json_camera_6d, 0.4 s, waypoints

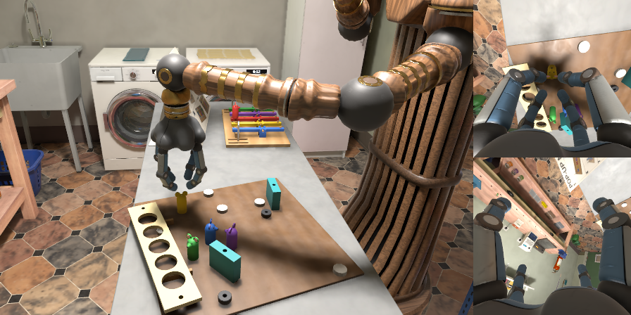R -200 -597 1123, -57 79 22, 26 43 -87, 195, tips 0 -110 179, 109 0 179, 0 109 179, -109 0 179. L -146 57 963, -2 89 46, 51 -39 77, 39, tips 0 30 179, 29 0 179, 0 -29 179, -30 0 179. Base. Camera 611, 3 -89 -46
{"right": {"position": [-0.200, -0.597, 1.123], "rotation": [0.782, 0.434, 0.447, 0.258, 0.427, -0.867], "gripper": 0.195, "thumb": [0.000, -0.110, 0.179], "index": [0.109, 0.000, 0.179], "middle": [0.000, 0.109, 0.179], "ring": [-0.109, 0.000, 0.179]}, "left": {"position": [-0.146, 0.057, 0.963], "rotation": [-0.861, -0.253, 0.442, 0.509, -0.390, 0.768], "gripper": 0.039, "thumb": [0.000, 0.030, 0.179], "index": [0.029, 0.000, 0.179], "middle": [0.000, -0.029, 0.179], "ring": [-0.030, 0.000, 0.179]}, "base": [0.000, 0.000, 0.000]}

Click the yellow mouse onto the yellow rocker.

{"right": {"position": [-0.200, -0.597, 1.123], "rotation": [0.782, 0.434, 0.446, 0.258, 0.426, -0.867], "gripper": 0.195, "thumb": [0.000, -0.110, 0.179], "index": [0.109, 0.000, 0.179], "middle": [0.000, 0.109, 0.179], "ring": [-0.109, 0.000, 0.179]}, "left": {"position": [-0.149, 0.108, 0.991], "rotation": [-0.861, -0.253, 0.442, 0.509, -0.390, 0.768], "gripper": 0.039, "thumb": [0.000, 0.029, 0.179], "index": [0.029, 0.000, 0.179], "middle": [0.000, -0.028, 0.179], "ring": [-0.029, 0.000, 0.179]}, "base": [0.000, 0.000, 0.000]}
